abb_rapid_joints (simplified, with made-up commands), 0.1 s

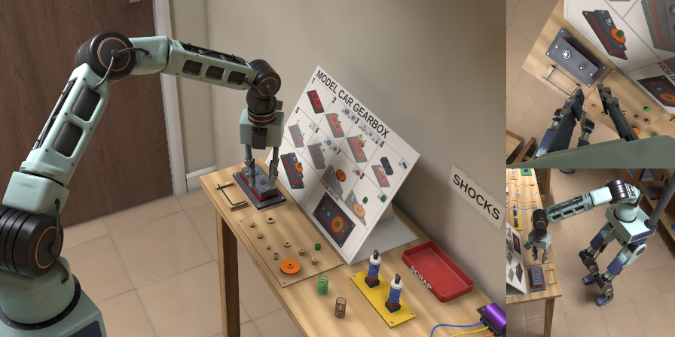R joints -31 55 -44 77 40 63 122, 624 62 85, 0 1 -100, 64 -77 0, 34. Torso joints 362. Base. Camera -190 -873 1104, 50 60 -62, 76 -65 -1
MoveAbsJ [-31.0,55.1,-43.8,76.8,39.8,63.4,121.9], v10, fine, tool0;
g_MoveTo 34.2;
Set_torso [362.4];
Set_base [0.0,0.0,0.0];

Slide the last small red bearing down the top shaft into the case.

MoveAbsJ [-29.3,51.8,-43.9,85.0,39.4,59.4,115.8], v400, fine, tool0;
Set_base [-0.2,-0.1,0.0];
